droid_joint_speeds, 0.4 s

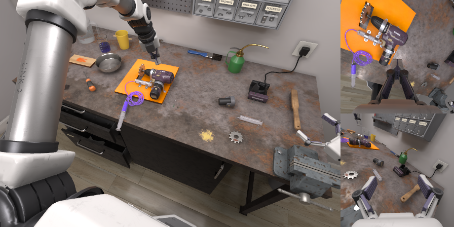R joints 109 29 91 98 -74 -8, 655 -278 149, 64 77 -7, 73 -57 37, 96. L joints 128 17 75 1 -40 18, 693 363 195, 24 -13 -96, 52 -82 24, 0. Torso joints 729. Camera 124 31 673, 54 26 -80, 42 -91 0

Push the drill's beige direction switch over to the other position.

[0.00, 0.00, 0.00, 0.00, 0.00, 0.00, 0.00, -0.12, -0.15, -0.09, -0.57, 0.24, 0.11, 1.00, 0.000]
